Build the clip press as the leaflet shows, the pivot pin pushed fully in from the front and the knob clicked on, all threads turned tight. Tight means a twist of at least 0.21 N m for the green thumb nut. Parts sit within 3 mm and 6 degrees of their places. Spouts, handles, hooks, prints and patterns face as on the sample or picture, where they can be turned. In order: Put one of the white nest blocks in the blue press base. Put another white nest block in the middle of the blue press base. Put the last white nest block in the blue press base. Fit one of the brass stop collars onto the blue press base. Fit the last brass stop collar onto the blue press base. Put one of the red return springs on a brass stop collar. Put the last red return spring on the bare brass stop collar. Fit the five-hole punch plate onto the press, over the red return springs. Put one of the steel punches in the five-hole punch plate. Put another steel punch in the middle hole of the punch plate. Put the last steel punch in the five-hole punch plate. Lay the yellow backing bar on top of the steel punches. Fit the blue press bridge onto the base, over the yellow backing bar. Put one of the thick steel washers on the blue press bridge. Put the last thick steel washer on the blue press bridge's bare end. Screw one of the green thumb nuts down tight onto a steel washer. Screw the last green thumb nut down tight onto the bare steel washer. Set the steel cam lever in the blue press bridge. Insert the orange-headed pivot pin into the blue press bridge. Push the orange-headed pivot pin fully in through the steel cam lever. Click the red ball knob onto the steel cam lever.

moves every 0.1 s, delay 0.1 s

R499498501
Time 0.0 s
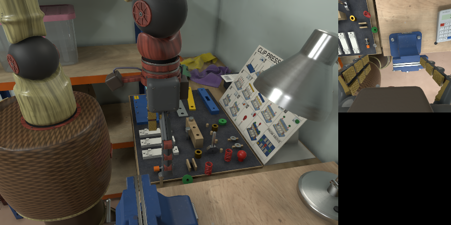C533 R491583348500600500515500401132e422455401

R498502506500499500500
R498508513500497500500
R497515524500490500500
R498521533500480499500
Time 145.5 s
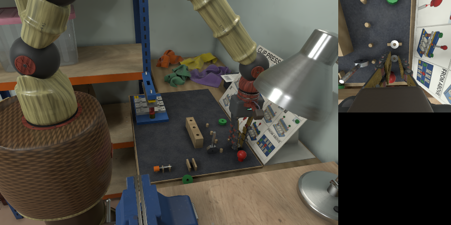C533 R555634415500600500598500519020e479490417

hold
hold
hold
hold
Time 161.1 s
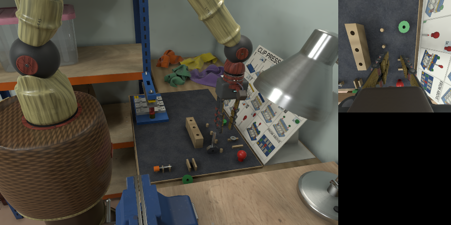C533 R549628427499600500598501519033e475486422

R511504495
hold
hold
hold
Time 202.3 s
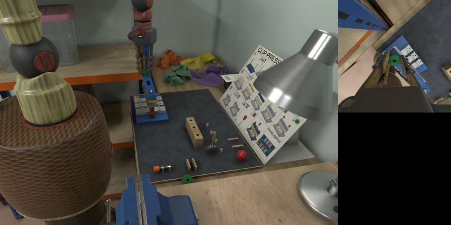C533 R470603500500600500584500446028e420459444

R499499499500554499500
R499499499500554499500
R499499499500553499510
R499499499500546499500
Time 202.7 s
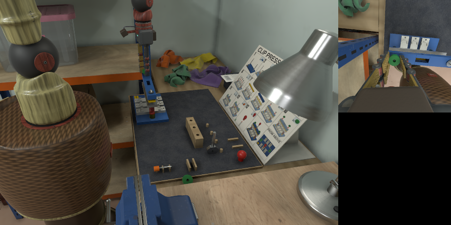C533 R470603499500600500523500403028e420459444

R499498499500534500500
R499498499500508500500
R499498499500482500500
R499499499500462499500
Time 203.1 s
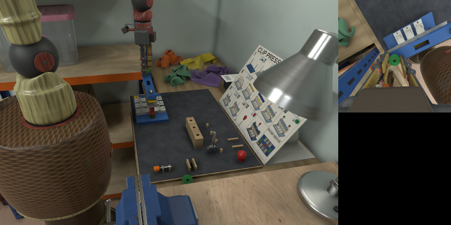C533 R470603500500600500482500402036e420459443

R499499498500451500500
R499498498500446500500
R500498499500445500500
R500498499500445500500
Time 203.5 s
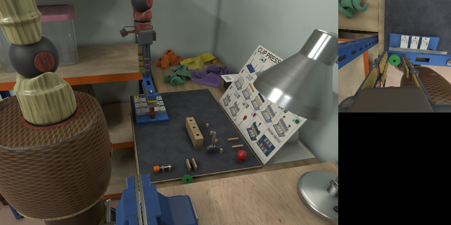C533 R470603499500600500540500408039e420459443

R499499499500446500500
R499499499500446500500
R499498499500446500500
R499498499500445500500
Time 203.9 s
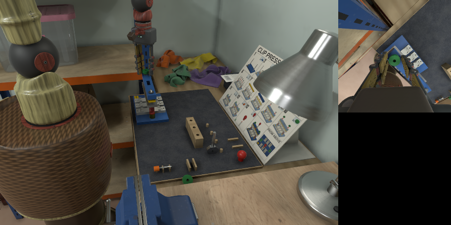C533 R470603500500600500596500471039e420459444

R499498499500445500500
R499499499500445500500
R499498499500446500500
R499498499500446500500
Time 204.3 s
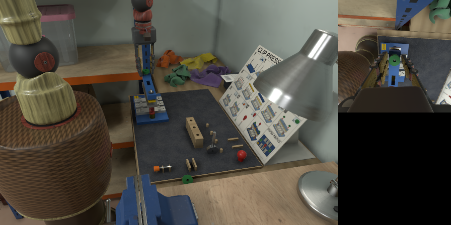C533 R470603500500600500589500546039e420459444

R499498499500446500500
R499499499500445500500
R499499499500445500500
R499498499500446500500
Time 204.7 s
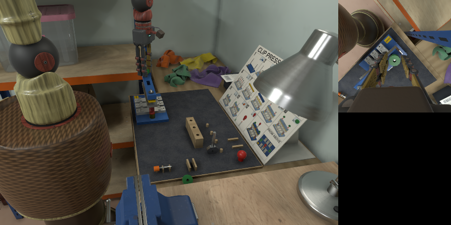C533 R470603500500600500541500591039e420459444

R499498499500447500481
R499498498501454500500
R499499498501464500500
R499498498500479500500
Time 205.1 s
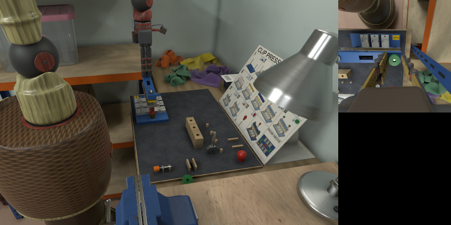C533 R470603500500600500464500593039e420459443

R499498499
hold
hold
hold
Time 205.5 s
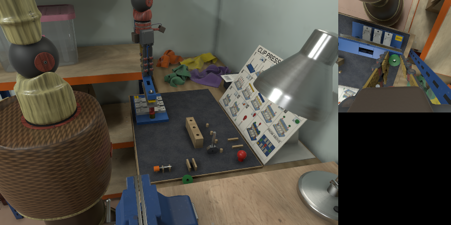C533 R469603500500600500452500588030e420459444

hold
R500499499500513500500
R500499499500527500500
R500499499500541499500
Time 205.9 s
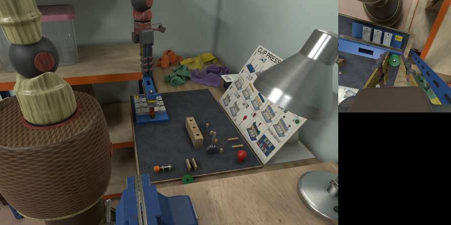C533 R469603500500600500458500591029e420459444

R500499499500550499500
R500499499500554499500
R500499499500555500500
R500499499500555500500
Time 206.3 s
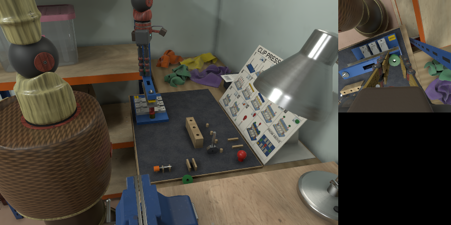C533 R469603500500600500521500598029e420459444

R500499498500553500500
R499499498500541499500
R499499498500528499500
R499499498500520500500
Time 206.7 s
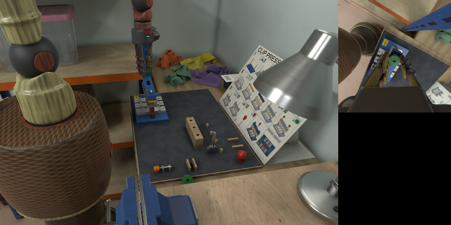C533 R470603500500600500579500562029e421459444

R499499498501518500500
R499499498501518500500
R499499498500521500500
R499499498500533499500
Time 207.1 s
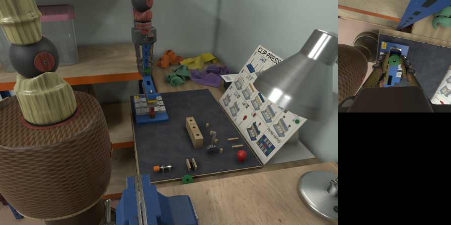C533 R470603500500600500592500538029e420459444

R499499498500545499500
R499499498500553500500
R499499498500554500500
R499499499500555500500
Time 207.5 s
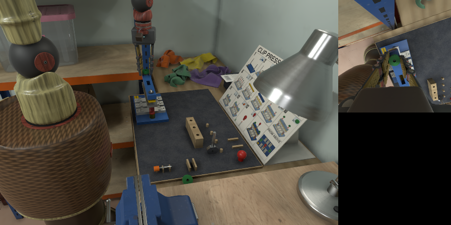C533 R470603500500600500596500472029e420459444

R499499499500555500500
R499499499500555500500
R499499499500554500500
R499499499500554500500
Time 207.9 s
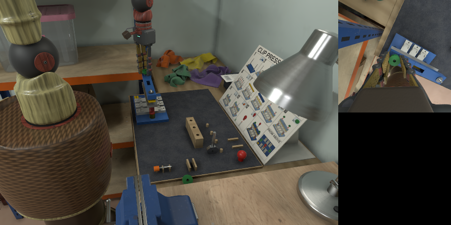C533 R470603500500600500549500413029e421459444

R499499499500553500510
R499499499500546499509
R499499499500534499500
R499499499500508500500
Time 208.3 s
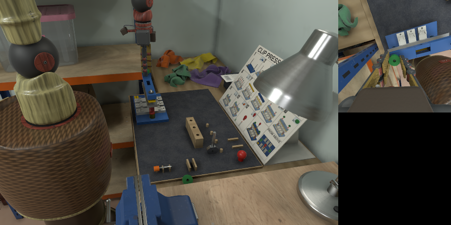C533 R470603499500600500489500401029e420459444

R499499499500482500500
R499498499500462500500
R499498499500451500500
R499498499500446500500
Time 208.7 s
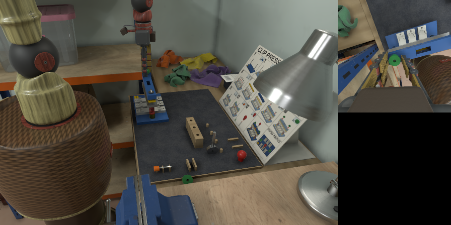C533 R470603500500600500512500401038e420459444

R500498498500445500500
R500498498500445500500
R499499499500446500500
R499499499500446500500
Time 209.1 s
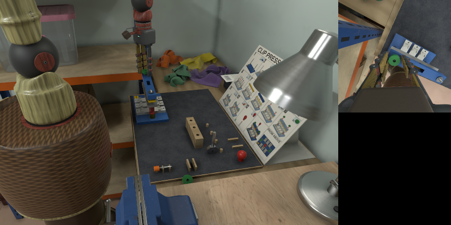C533 R470603499500600500571500430038e420459443

R499498499500445500500
R499498499500445500500
R499498499500446500500
R499499499500446500500
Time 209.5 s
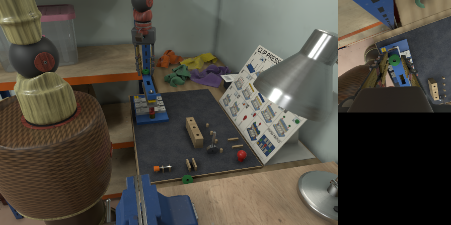C533 R470603500500600500600500500038e420459444

R499498499500445500500
R499498499500445500500
R499498499500445500500
R499499499500446500500
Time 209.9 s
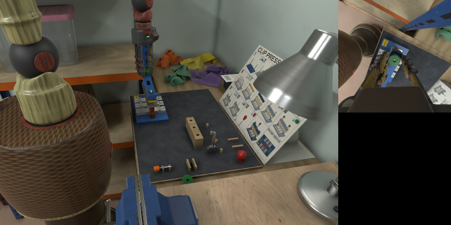C533 R470603500500600500565500576038e421459444

R499499499500446500500
R499498499500446500500
R499498499500447500482
R499498499501454500500
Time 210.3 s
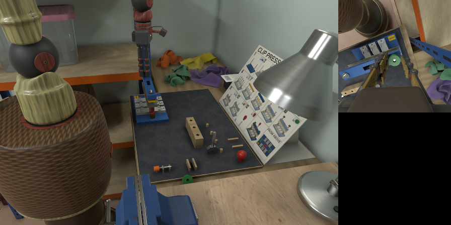C533 R470603500500600500504500600038e421459444

R499499499501464500500
R499498498500479500500
hold
hold
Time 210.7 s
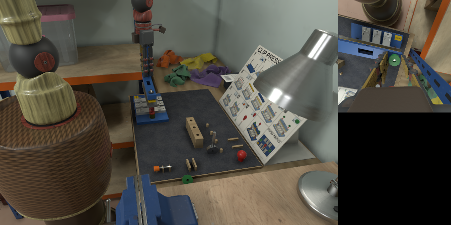C533 R470603500500600500454500589035e421459444

hold
hold
hold
R499499499500513500500
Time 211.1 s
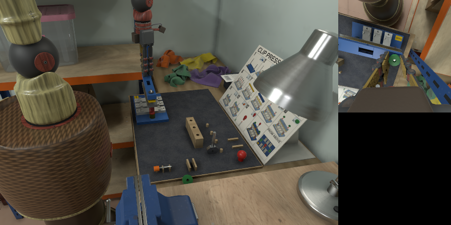C533 R470603500500600500453500588029e420459444

R499499499500527500500
R500499499500541500500
R500499499500549499500
R500499499500553499500
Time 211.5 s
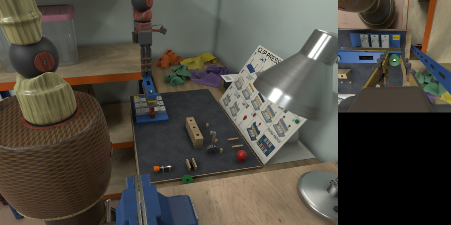C533 R470603500500600500484500599029e421459444

R499499499500554499500
R499499499501555500500
R499499499501555500500
R499499499501555500500
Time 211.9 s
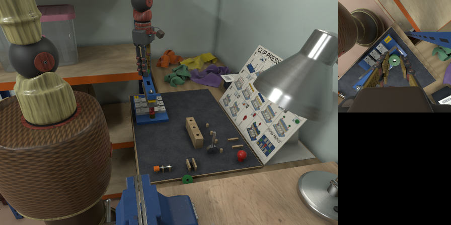C533 R470603500500600500564500577029e420459444

R499499499500554500500
R499499499500554500500
R499499499500555500500
R499499499500555500500
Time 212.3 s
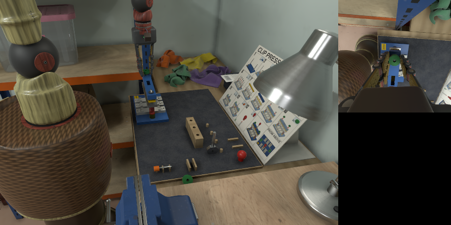C533 R470603500500600500598500520029e421459444

R499499499500555499500
R499499499500554499500
R499499499501554499500
R499499499501555499500
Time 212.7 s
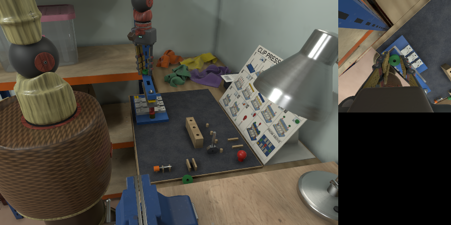C533 R470603500500600500579500438029e421459444

R499499499500555500500
R499499499500555500500
R499499499500553500510
R499499499500546500509
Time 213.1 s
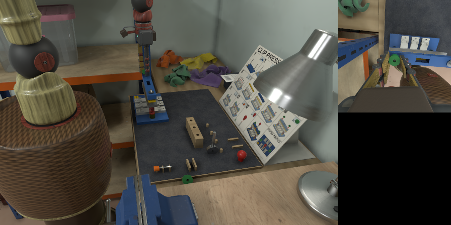C533 R470604500500600500513500401029e421459444

R499499499500535500500
hold
R499499499500500499500
R499499499500491500500
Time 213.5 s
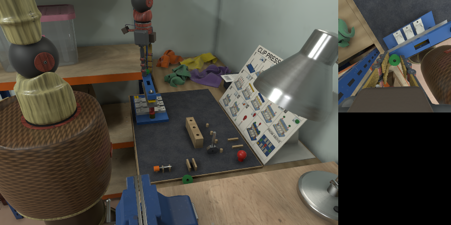C533 R470604500500600500474500404033e421459444

R499499498500488500500
R500499498500488500500
R499499498500486500500
R499499499500472500500
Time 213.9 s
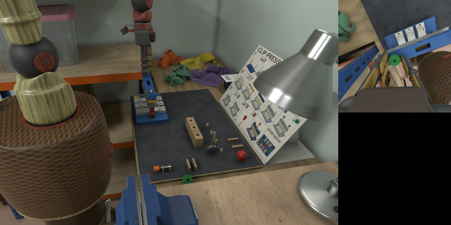C533 R470604500500600500490500401038e421459444

R499499499500456500500
R499499499500447500500
R499499498500446500500
R499499498500446500500
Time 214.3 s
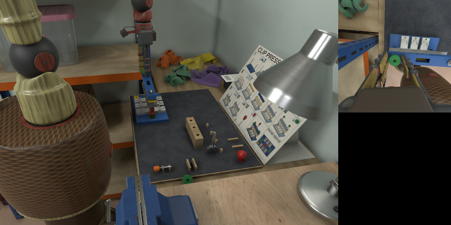C533 R470604500500600500540500408038e420459444

R499499498500445500500
R500499499500445500500
R500499500500445500500
R499499499500445500500
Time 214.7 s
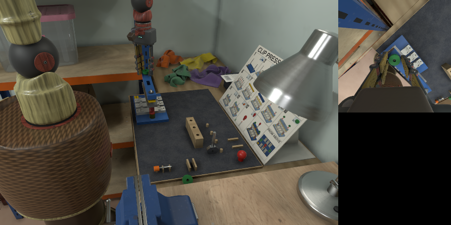C533 R470603499500600500592500462038e421459444

R499499499500445500500
R499499498500446500500
R499498499500446499500
R499499499500445499500
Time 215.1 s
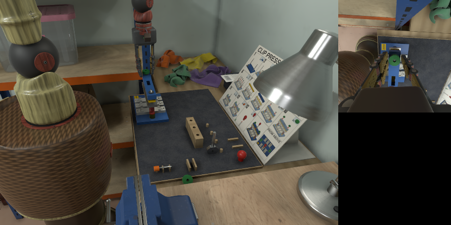C533 R470604500500600500593500537038e421459444

R499499499500445500500
R500499499500446500500
R499499499500446500500
R498499499500445500500
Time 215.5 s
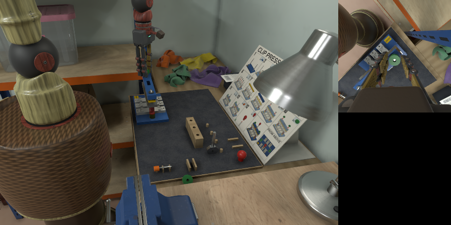C533 R470604500500600500541500591038e421459444

R499499499500446500482
R499499499500454500500
R499499499500464500500
R499499499500479500500
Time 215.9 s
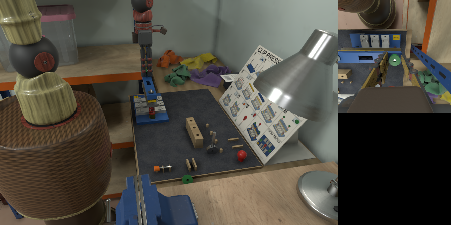C533 R470604500500600500470500595038e421459444

R499499498
hold
hold
hold
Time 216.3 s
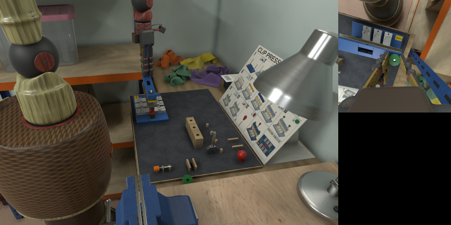C533 R470604500500600500453500588029e421459444

hold
R499499499500513500500
R499499499500527500500
R499499499500541500500
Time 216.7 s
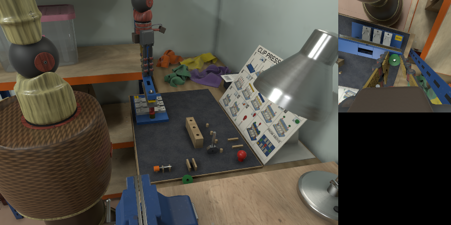C533 R470604500500600500458500591029e421459444

R499499499500549499500
R499499499500554499500
R499499499500555500500
R499499499500554500500
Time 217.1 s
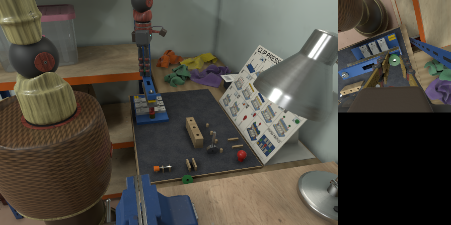C533 R470604500500600500531500595028e421459444

R499499499500552500500
R499499499500540500500
R499499499500528500500
R499499499501520500500
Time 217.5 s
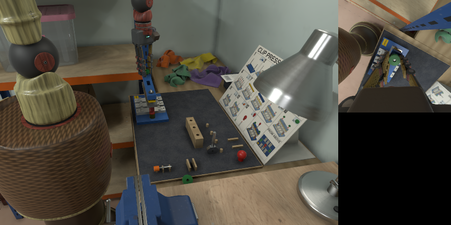C533 R470604500500600500581500558028e421459444

R499499499501518500500
R499499499500518500500
R499499499500520500500
R499499499500532500500
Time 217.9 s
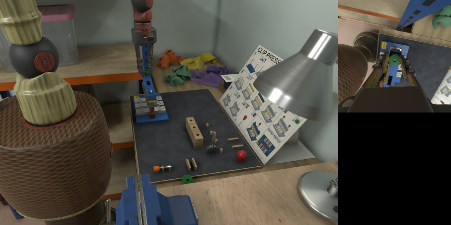C533 R470604500500600500594500535028e421459444

R499499500500545500500
R499499500500553500500
R499499500500553499500
R499498499500491500500
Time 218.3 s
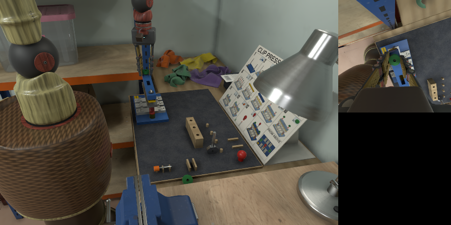C533 R470604499500600500596500473028e421459444

hold
hold
hold
hold
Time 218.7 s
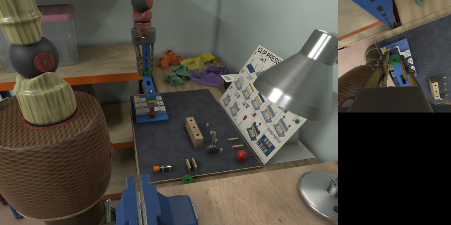C533 R470604499500600500599500489028e421459444

R499499500501511500500
R499499500501522500500
R499499500500519500500
hold
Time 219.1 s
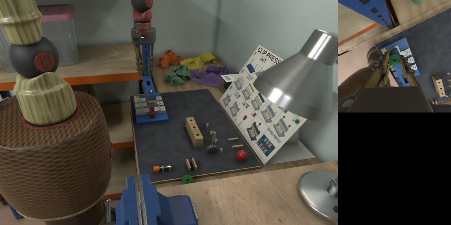C533 R469604499500600500597500475028e421459444

hold
hold
R499498499500500500500
hold
hold
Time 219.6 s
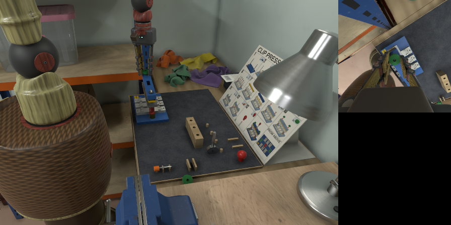C533 R469604499500600500595500469028e421459444

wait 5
R499498499500500500513
hold
R499498499501501500500
hold
hold
hold
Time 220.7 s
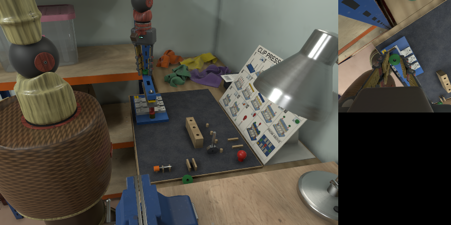C533 R469603499500600500595500468034e420459443

hold
hold
hold
hold
R499488499500500500503
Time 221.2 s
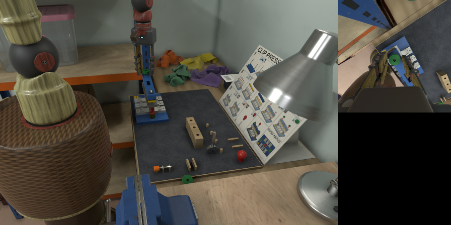C533 R469603499500600500595500468041e420459443

R500477496
R504472485500499500500
R508477470501498500500
R513487456502497500500
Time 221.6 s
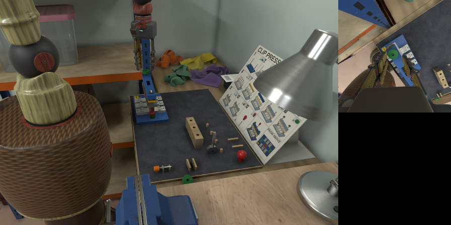C533 R471595494500600501595501469044e416456436

R515496447503495500500
R516503444503494501500
R516505444503494500500
R517506444503494500500
